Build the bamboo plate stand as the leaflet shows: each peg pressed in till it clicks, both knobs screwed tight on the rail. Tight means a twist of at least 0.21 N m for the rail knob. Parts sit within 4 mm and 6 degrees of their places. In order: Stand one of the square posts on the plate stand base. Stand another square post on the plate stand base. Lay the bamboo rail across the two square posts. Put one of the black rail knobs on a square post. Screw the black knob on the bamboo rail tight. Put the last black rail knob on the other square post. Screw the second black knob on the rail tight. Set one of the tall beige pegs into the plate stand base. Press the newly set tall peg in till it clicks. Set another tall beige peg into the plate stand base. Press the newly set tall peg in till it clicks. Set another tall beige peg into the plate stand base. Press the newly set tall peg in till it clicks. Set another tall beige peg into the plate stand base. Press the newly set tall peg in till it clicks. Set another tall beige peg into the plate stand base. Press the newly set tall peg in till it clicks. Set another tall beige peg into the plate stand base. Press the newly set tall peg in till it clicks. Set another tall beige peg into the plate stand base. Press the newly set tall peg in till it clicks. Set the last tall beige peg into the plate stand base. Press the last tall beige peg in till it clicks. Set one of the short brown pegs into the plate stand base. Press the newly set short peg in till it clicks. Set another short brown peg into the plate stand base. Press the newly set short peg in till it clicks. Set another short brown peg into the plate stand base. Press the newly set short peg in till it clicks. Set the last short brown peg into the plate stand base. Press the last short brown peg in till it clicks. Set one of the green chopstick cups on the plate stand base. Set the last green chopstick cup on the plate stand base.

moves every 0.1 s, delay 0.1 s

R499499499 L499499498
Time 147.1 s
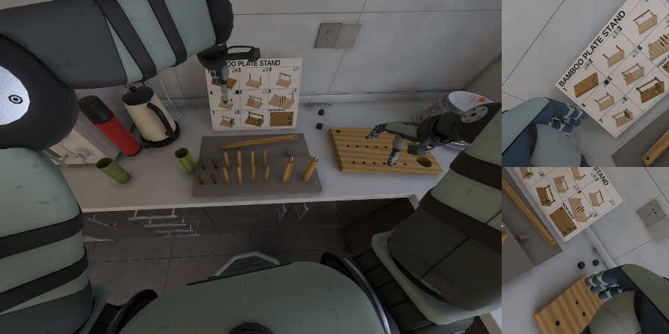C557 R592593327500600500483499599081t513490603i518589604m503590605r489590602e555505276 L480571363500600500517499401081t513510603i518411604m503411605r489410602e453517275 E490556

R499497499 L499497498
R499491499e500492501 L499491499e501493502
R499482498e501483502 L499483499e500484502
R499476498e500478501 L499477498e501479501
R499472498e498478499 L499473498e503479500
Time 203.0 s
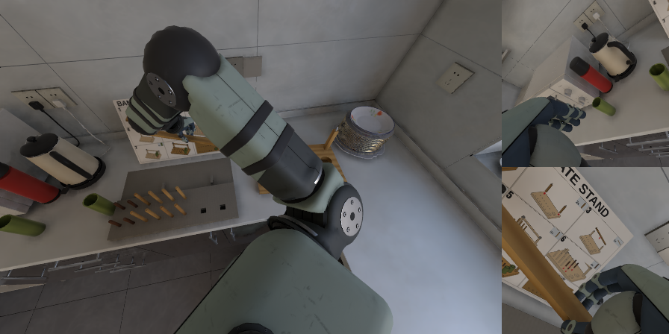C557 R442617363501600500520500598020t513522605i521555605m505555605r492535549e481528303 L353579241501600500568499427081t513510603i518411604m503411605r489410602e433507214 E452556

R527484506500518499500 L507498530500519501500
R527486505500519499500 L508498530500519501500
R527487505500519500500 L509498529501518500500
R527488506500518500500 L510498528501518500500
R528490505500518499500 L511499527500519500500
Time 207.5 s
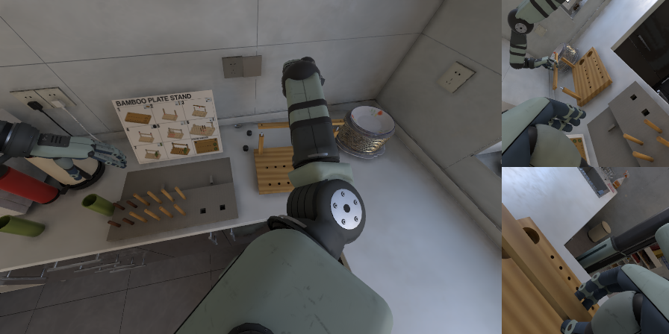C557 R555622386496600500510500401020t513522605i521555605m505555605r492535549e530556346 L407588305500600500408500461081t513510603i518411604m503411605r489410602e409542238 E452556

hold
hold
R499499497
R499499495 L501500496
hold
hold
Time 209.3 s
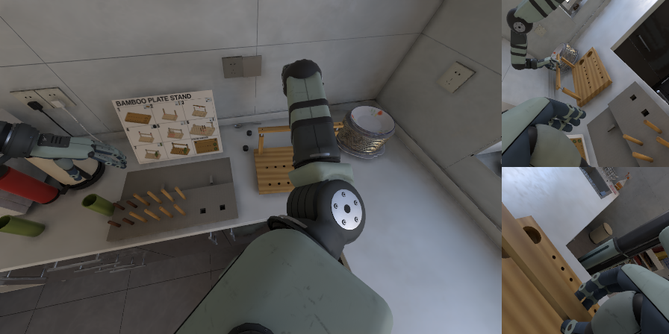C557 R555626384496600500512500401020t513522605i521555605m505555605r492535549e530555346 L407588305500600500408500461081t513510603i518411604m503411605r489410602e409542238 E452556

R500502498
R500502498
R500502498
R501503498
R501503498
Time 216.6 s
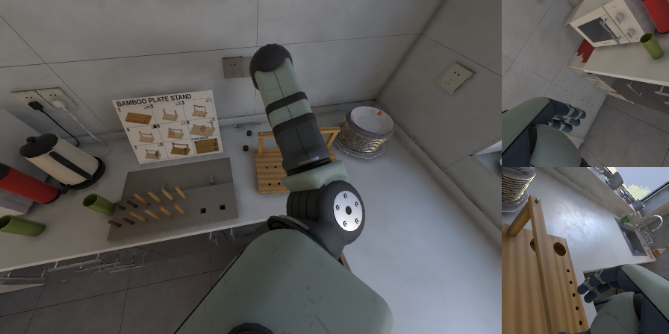C557 R537615389498600498568500426047t513509604i520569605m506569605r492534555e510545340 L357588208500600500599500488081t513510603i518411604m503411605r489410602e440506220 E452556

R483502502500482500500
R482504502500482500500
R482504502501482500500
R482504502501482500500
R482505501501482500500
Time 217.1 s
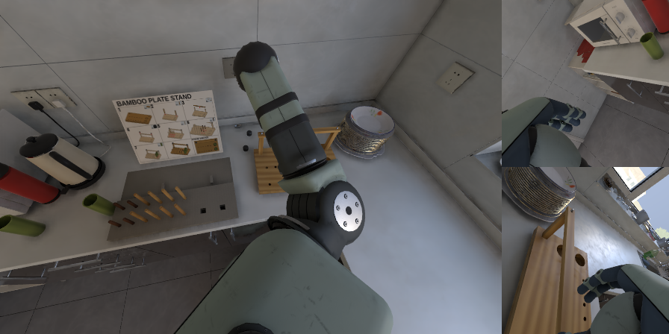C557 R527618391499600498589500454047t513509604i520569605m506569605r492534555e502543335 L357588208500600500599500488081t513510603i518411604m503411605r489410602e440506220 E452556

R482507501500482500500
R482507501500482500500
R483508501501482500500
R482508502501482500500
R482509502501482500500
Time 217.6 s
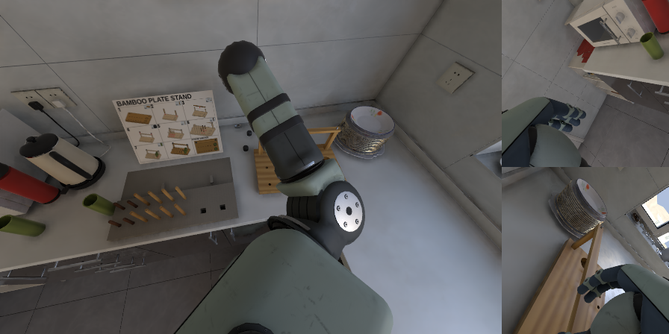C557 R517622393500600498599500487047t513509604i520569605m506569605r492534555e496541331 L357588208500600500599500488081t513510603i518411604m503411605r489410602e440506220 E452556

R482510501500482500500
R482511501500482500500
R482513501501482501500
R482514501501482501500
R482516501500482500500
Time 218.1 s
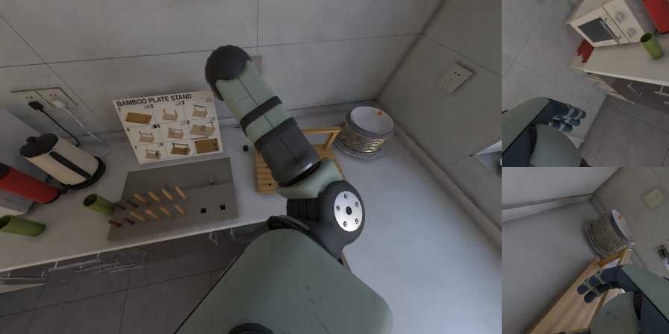C557 R507628394500600499598500521047t513509604i520569605m506569605r492534555e491542327 L357588208500600500599500488081t513510603i518411604m503411605r489410602e440506220 E452556

R482520501500482500500
R482524501501482501500
R483531500501483501500e487519498
R484539500500484500500e488527501
R489541500500489500500e492531505
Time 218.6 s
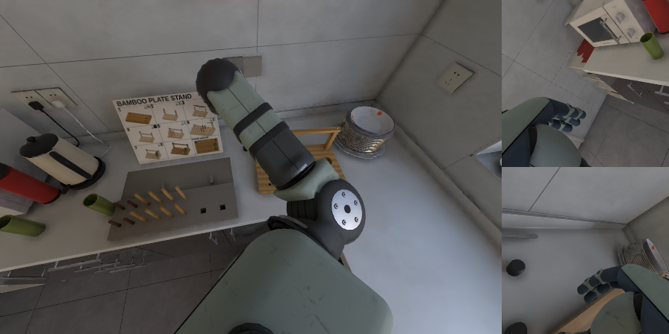C557 R496641395500600500585500553047t513509604i520569605m506569605r492534555e485547326 L357588208500600500599500488081t513510603i518411604m503411605r489410602e440506220 E452556

R495540499501495501500 L501499500
R500531499
R502520499500500500500
R501509499
hold
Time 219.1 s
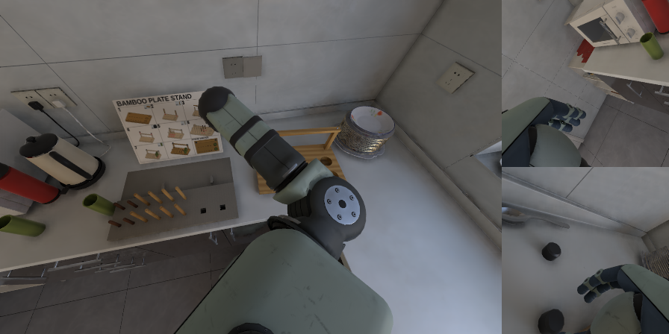C557 R493659395500600500579500561047t513509604i520569605m506569605r492534555e483561328 L357588208500600500599500488081t513510603i518411604m503411605r489410602e440506220 E452556

hold
hold
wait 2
R501499501
hold
hold
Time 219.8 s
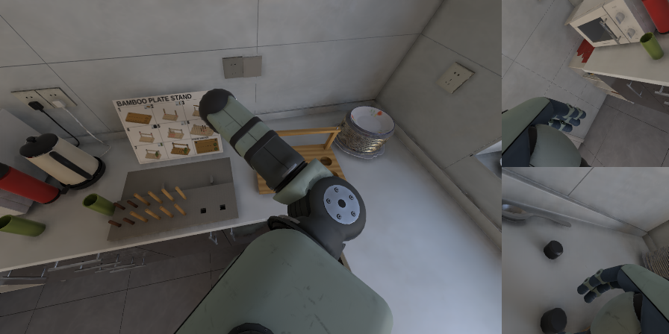C557 R493660396500600500579500561047t513509604i520569605m506569605r492534555e483562328 L357588208500600500599500488081t513510603i518411604m503411605r489410602e440506220 E452556

hold
R502509499
R503518499t500503500i500498500m500498500
R503522498i499499500m500499500
R502521499t500508500i499496500m500496500r500500499
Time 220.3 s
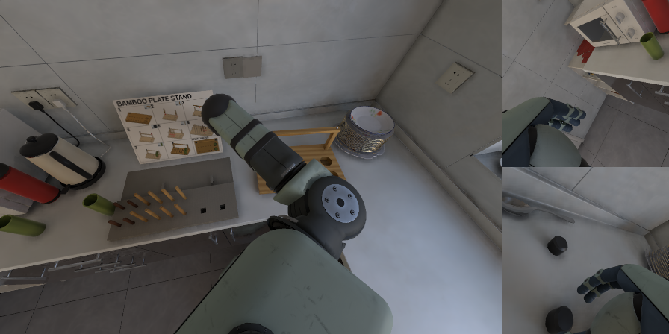C557 R494665396500600500579500561045t513511604i520569605m506568605r492534555e483566329 L357588208500600500599500488081t513510603i518411604m503411605r489410602e440506220 E452556

R502517499t500501500i500499500m500498500r500500501
R501511499t500503500i500498500m500498500r500500501
R501505499t500498500
hold
Rr500500499
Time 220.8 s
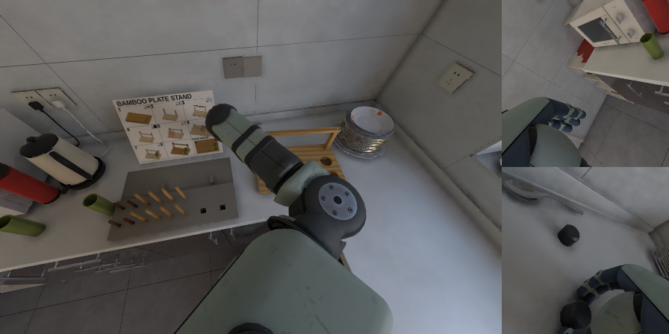C557 R494672396500600500579500561040t513513604i520566605m506566605r492534556e484573330 L357588208500600500599500488081t513510603i518411604m503411605r489410602e440506220 E452556

Rt500501500i500498500m500498500
Rt500505500i500495500m500495500
Ri500495500m500495500
Rt500504500i500494500m500495500
Rt500504500i500494500m500495500
Ri500494500m500495500
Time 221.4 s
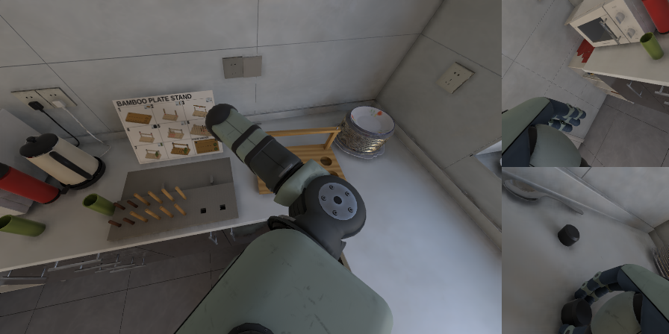C557 R494672396500600500579500561029t513518604i520559606m505560605r492534555e484573330 L357588208500600500599500488081t513510603i518411604m503411605r489410602e440506220 E452556

Rt499504500i500494500m500495500
Rt499499500i500496500m500499500
Rt500508498i500496498m500496498
Rt502518495i499493497m499493496r500500498
Rt503524493i498491497m499490496
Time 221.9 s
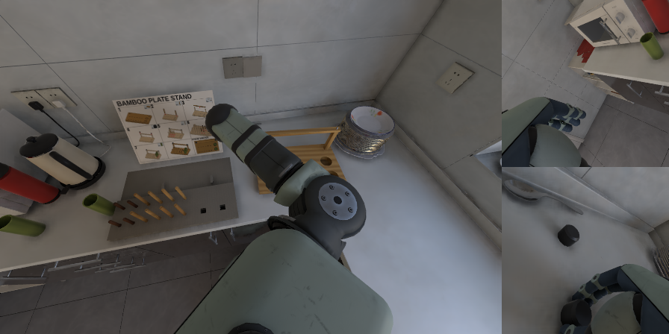C557 R494672396500600500579500561024t512519604i520554605m506556605r492534555e484573330 L357588208500600500599500488081t513510603i518411604m503411605r489410602e440506220 E452556

Ri498490497r500500497
R501498499i498489497m500490497
R501493499i499488496m500490496r500500498
R500488499r500500498
R500484499
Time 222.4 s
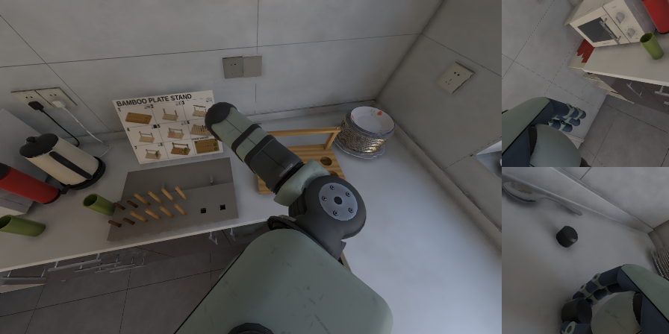C557 R494670395500600500579500561022t513521604i520555605m505555605r492534551e484572330 L357588208500600500599500488081t513510603i518411604m503411605r489410602e440506220 E452556

R501483500r500500498
R501485500
R501488499r500501498
R501493499
hold
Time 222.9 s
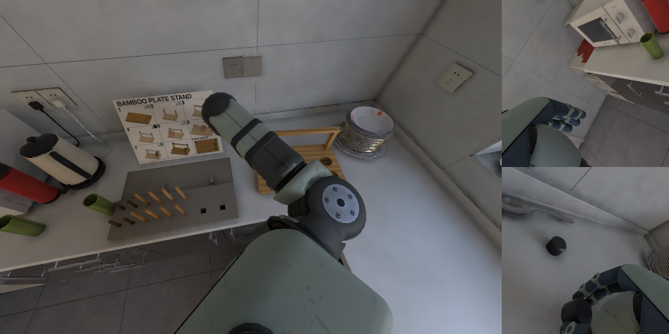C557 R494663396500600500579500561022t513521604i520555605m505555605r492535549e483565329 L357588208500600500599500488081t513510603i518411604m503411605r489410602e440506220 E452556

Rr500501499
hold
R501498499
R501490499
R501479499
R502467499
R504458499
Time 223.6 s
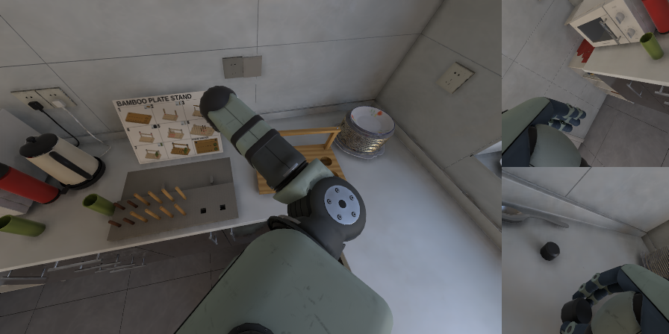C557 R494657395500600500579500561022t513521604i520555605m505555605r492536547e483561329 L357588208500600500599500488081t513510603i518411604m503411605r489410602e440506220 E452556

R511452499500502500500
R520451498500504500500
R529455498500506500500e511467492
R535459498500507500500
R540464497500508500500
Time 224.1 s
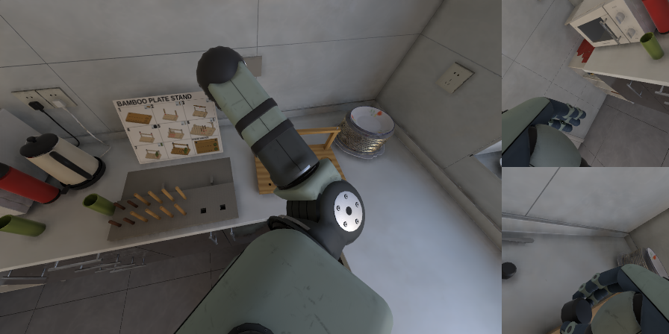C557 R504633395500600500583500556022t513521604i520555605m505555605r492536547e488541325 L357588208500600500599500488081t513510603i518411604m503411605r489410602e440506220 E452556

R544470497500509500500
R548474497500510500500
R549478497500510499500
R551482496500511499500
R552484496500511500500
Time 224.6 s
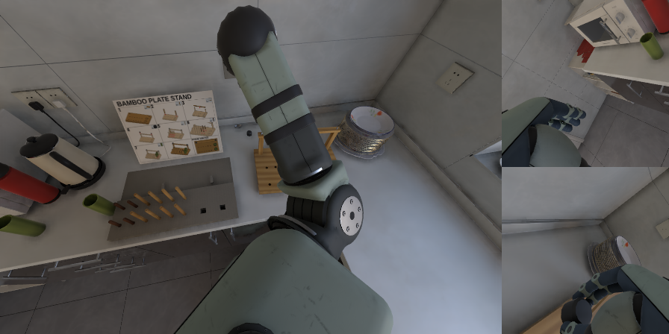C557 R529618393500600500592500540022t513521604i520555605m505555605r492536547e499529324 L357588208500600500599500488081t513510603i518411604m503411605r489410602e440506220 E452556

R552486497500511500500
R553489496500511500500
R553492496500511500500
R553494496500511499500
R553496496501511499500
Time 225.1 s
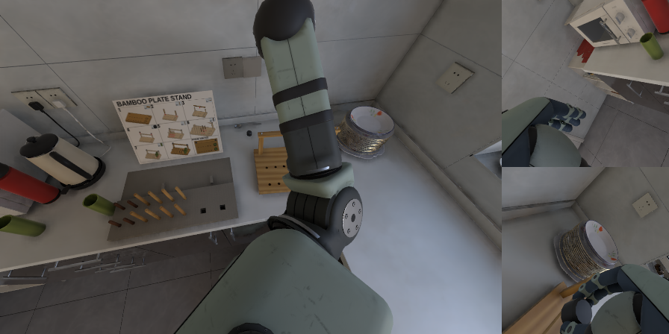C557 R558613392499600500598501520022t513521604i520555605m505555605r492536547e512525328 L357588208500600500599500488081t513510603i518411604m503411605r489410602e440506220 E452556

R554498496501511500500
R553501496500511500500
R552504496500511500500
R548508496500510500500
R540511496500508500500
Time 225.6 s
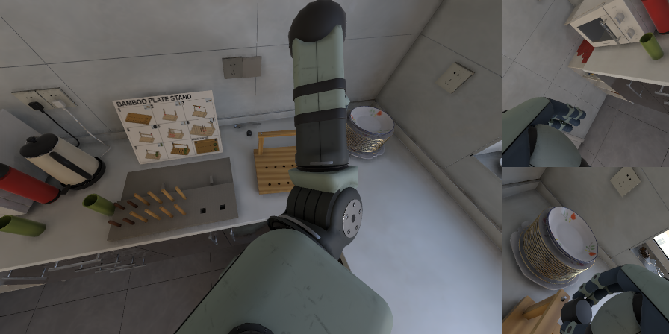C557 R586614390500600500600500499022t513521604i520555605m505555605r492536547e527529334 L357588208500600500599500488081t513510603i518411604m503411605r489410602e439506220 E452556

R527512497501505499500
R515511498501503499500
R505506498
hold
Rt502522493i498488496m500491497
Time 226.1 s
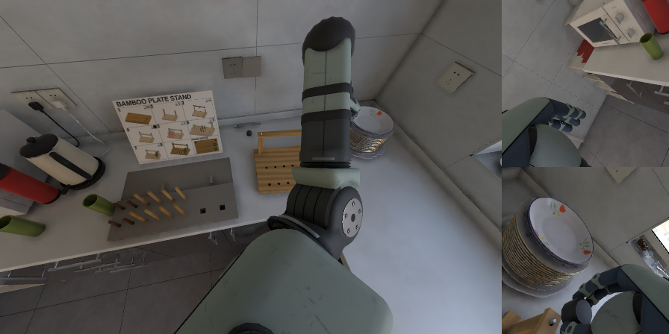C557 R597619389500600500600500492022t513521604i520555605m505555605r492536547e535535338 L357588208500600500599500488081t513510603i518411604m503411605r489410602e439506220 E452556

R500499498
R501500498
R501507499500500501500
R500513499
R500514499499500501500
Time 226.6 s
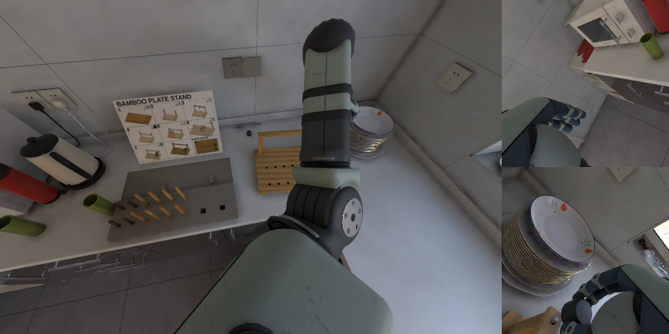C557 R597622389499600500600501492022t513521604i520555605m505555605r492536547e536536339 L357588208500600500599500488081t513510603i518411604m503411605r489410602e439506220 E452556

R501512499
R500509499
R500506498
R500504498
R500504498
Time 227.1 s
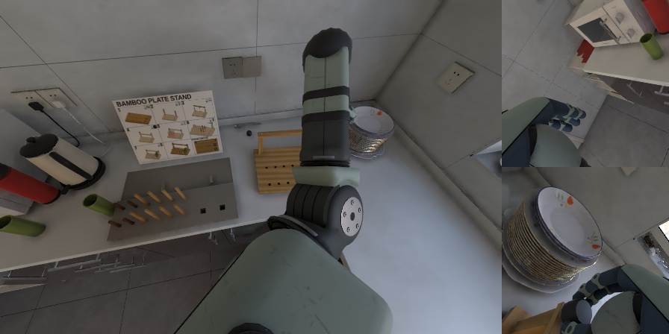C557 R597627389499600499600501492022t513521604i520555605m505555605r492536547e537540340 L357588208500600500599500488081t513510603i518411604m503411605r489410602e439506220 E452556

R500505499
R500504499
R500502499
hold
hold
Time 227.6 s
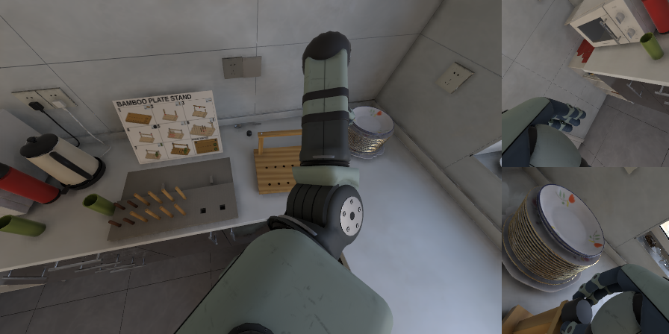C557 R597629390499600499600501492022t513521604i520555605m505555605r492536547e538541341 L357588208500600500599500488081t513510603i518411604m503411605r489410602e439506221 E452556

hold
R501501499500508501500
R501501498500517501500
R500502498500527500500
R500502499500535500500
R500502499500539500500
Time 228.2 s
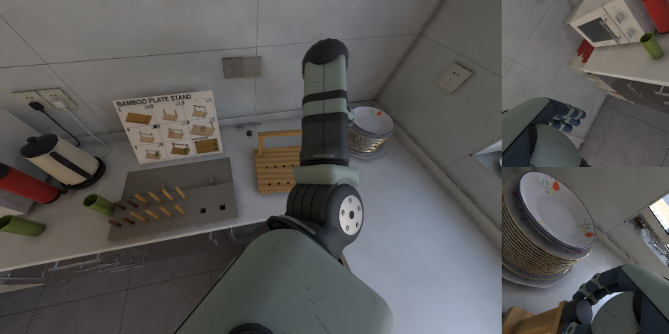C557 R597629390499600500595501469022t512521604i520555605m505555605r492536547e539546343 L357588208500600500599500488081t513510603i518411604m503411605r489410602e439506221 E452556

R500502499500538501500
R501502498500531501500
R501502498500522500500t503517495i498491497m500493497
R500501498500513500500t501506499i499497499m500498499
Rt500499500i500501500m500501500
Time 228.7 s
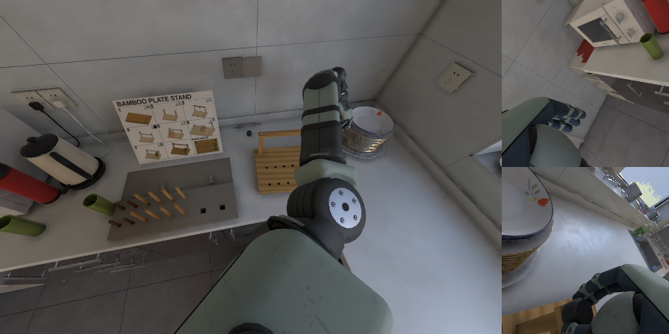C557 R597629390499600501561501421022t512521604i520555605m505555605r492536547e545564347 L357588208500600500599500488081t513510603i518411604m503411605r489410602e439506220 E452556

hold
Ri500501500m500501500
Rt501500500i500501500
Rt500497500i500503500m500503500
Rt501494500i500508500m500508500r500499502
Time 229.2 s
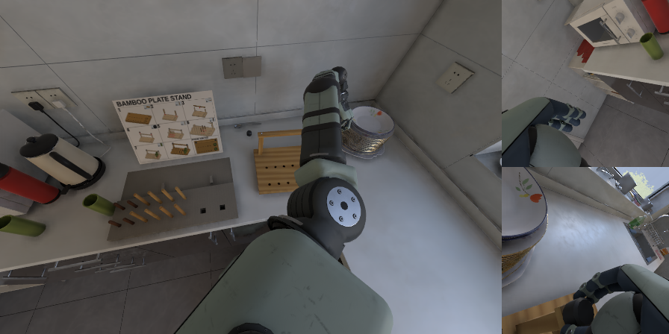C557 R597629389499600501558501418026t511519604i520557605m505557605r492536547e546565347 L357588208500600500599500488081t513510603i518411604m503411605r489410602e439506220 E452556

Rt501492500i500509500m500509500r500499504
R500499498t501496500m500506500r500498505
Rr500499505
Rr500500504
hold
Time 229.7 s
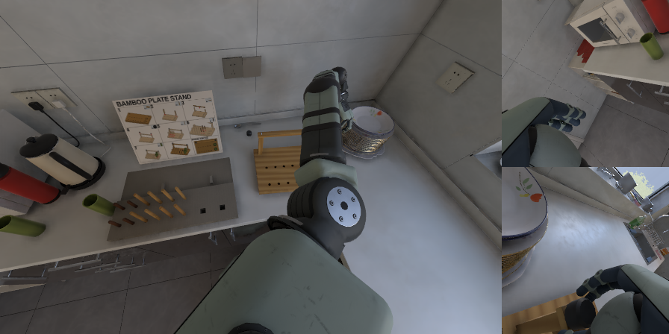C557 R597630389499600501558501418042t512512604i520566605m505566605r492534553e546565347 L357588208500600500599500488081t513510603i518411604m503411605r489410602e439506220 E452556

hold
Rr500500501
hold
R499499497
hold
hold
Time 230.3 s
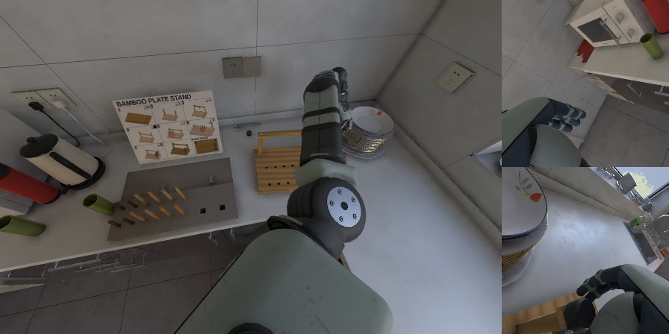C557 R597630389499600501558501418042t513512604i520566605m505566605r492534556e545565347 L357588208500600500599500488081t513510603i518411604m503411605r489410602e439506220 E452556

hold
R500498498500492500500
R499498497500482500500
R498498498500471500500
R500498498500463500500
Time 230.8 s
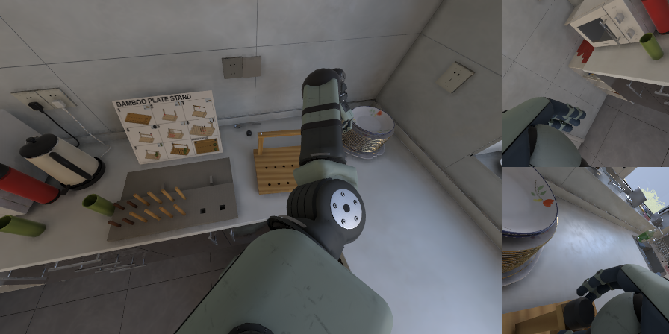C557 R597630389498600500572501430042t513512604i520566605m505566605r492534556e543560346 L357588208500600500599500488081t513510603i518411604m503411605r489410602e439506220 E452556

R500498498500458500500e486461489
R500498499500455499500
R500498499501453500500
R500499499501452500500
R501499499501453500500
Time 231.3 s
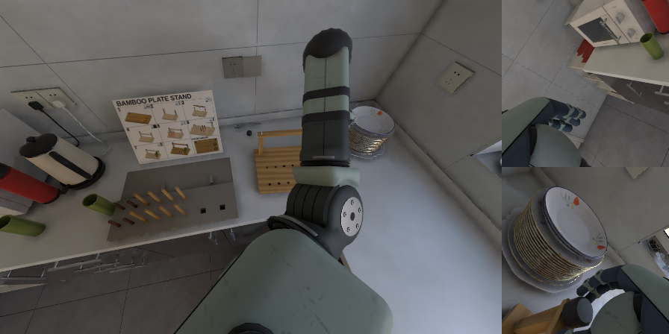C557 R597629389499600499600502506042t513512604i520566605m505566605r492534556e538540340 L357587208500600500599500488081t513510603i518411604m503411605r489410602e440506220 E452556

R500499499501453500500
R500499499501453500500
R500499499501453500500
R500498499501453500500
R501499499501453500500
